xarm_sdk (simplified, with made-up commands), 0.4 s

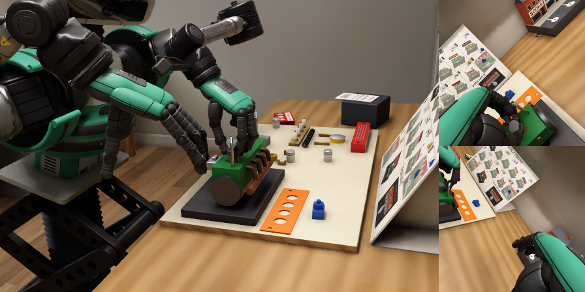R 459 -398 1028, 0 1 -100, 87 50 1, 96, tips 15 -12 123, 21 106 124, 4 106 125, -13 107 122, -28 104 102. L 455 -89 938, -1 0 -100, -99 17 1, 12, tips 16 -32 124, 23 -59 125, 6 -60 125, -10 -43 56, -22 -42 51. Base. Camera 759 -907 1256, -35 87 -34, 93 36 -6
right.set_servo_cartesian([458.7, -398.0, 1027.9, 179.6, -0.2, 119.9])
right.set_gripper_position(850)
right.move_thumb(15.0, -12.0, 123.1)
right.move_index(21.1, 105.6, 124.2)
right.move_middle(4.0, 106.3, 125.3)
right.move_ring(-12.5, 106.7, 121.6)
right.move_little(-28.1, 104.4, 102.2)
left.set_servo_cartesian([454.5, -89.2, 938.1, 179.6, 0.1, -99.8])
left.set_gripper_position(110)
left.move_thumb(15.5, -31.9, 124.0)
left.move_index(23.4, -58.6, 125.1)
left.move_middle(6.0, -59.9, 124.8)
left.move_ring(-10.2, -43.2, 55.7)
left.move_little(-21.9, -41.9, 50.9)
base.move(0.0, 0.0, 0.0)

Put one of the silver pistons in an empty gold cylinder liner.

right.set_servo_cartesian([458.5, -398.0, 1027.9, 179.6, -0.2, 119.9])
right.move_thumb(14.9, -12.0, 123.1)
left.set_servo_cartesian([454.7, -89.3, 934.9, 179.6, 0.1, -99.8])
left.set_gripper_position(0)
left.move_thumb(18.4, -61.4, 111.1)
left.move_index(20.6, -43.5, 119.1)
left.move_middle(5.5, -44.9, 117.7)
left.move_ring(-10.1, -43.1, 55.4)
left.move_little(-21.4, -41.9, 50.9)
base.move(0.0, 0.1, 0.0)
